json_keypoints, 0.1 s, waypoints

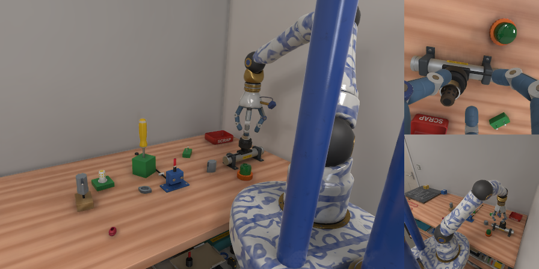R 521 -71 160, 1 1 -100, 8 100 1, 56, tips 0 -36 147, 31 18 147, -31 18 147. Base. Camera -394 461 506, 88 -33 -34, -34 -94 4
{"arm": {"points": [520.0, -71.9, 279.5, 518.0, -109.3, 159.2, 524.0, -33.0, 159.8], "thumb": [0.0, -36.2, 146.8], "index": [31.5, 18.0, 146.5], "middle": [-31.4, 18.2, 146.8]}, "base": [0.0, 0.0, 0.000]}

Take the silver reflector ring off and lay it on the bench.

{"arm": {"points": [546.1, -84.1, 297.0, 535.8, -119.4, 176.7, 558.7, -47.5, 177.3], "thumb": [0.0, -35.9, 146.4], "index": [31.1, 18.2, 146.7], "middle": [-31.0, 18.0, 146.7]}, "base": [-0.2, 0.0, 0.000]}
